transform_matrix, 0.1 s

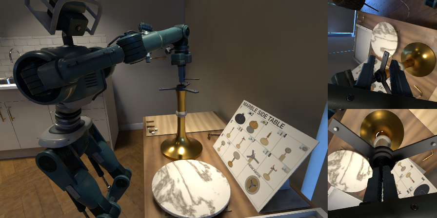R 511 73 387, 3 -2 -100, 48 88 -1, 5. L 340 153 484, 13 -70 -70, -11 69 -71, 26. Base. Camera 496 -785 559, -8 93 -35, 100 8 -4
right matrix: -0.878 0.479 0.026 0.511 0.478 0.878 -0.022 0.073 -0.034 -0.007 -0.999 0.387; gripper: 0.005
left matrix: -0.985 -0.114 0.131 0.340 -0.173 0.694 -0.699 0.153 -0.011 -0.711 -0.703 0.484; gripper: 0.026
base: 0.000 0.000 0.000

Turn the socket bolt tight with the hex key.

right matrix: -1.000 -0.007 0.026 0.511 -0.008 1.000 -0.023 0.076 -0.026 -0.023 -0.999 0.387; gripper: 0.000
left matrix: -0.985 -0.114 0.129 0.340 -0.172 0.694 -0.699 0.153 -0.010 -0.711 -0.703 0.484
